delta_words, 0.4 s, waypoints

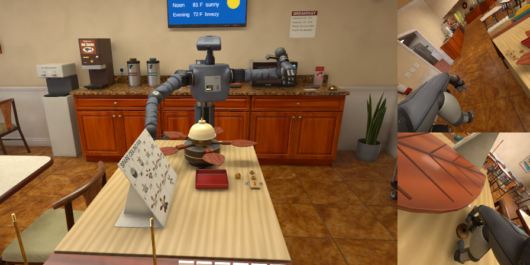R -291 680 1384, 0 100 0, -27 0 -96, 29, tips 16 16 107, 16 77 107, 6 43 75, -10 40 66, -22 39 60. L 558 259 1757, 5 98 -17, -24 18 95, 54, tips 14 -12 124, 24 -81 125, 6 -81 125, -10 -40 66, -21 -39 60. Base. Camera 1437, 0 32 95, 100 1 0

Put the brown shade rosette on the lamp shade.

R down 3 close 4t501504500i501496501m500500500r500500500l500500500 L right 0 open 1t500501500i500500500m500500500r500500500l500500500
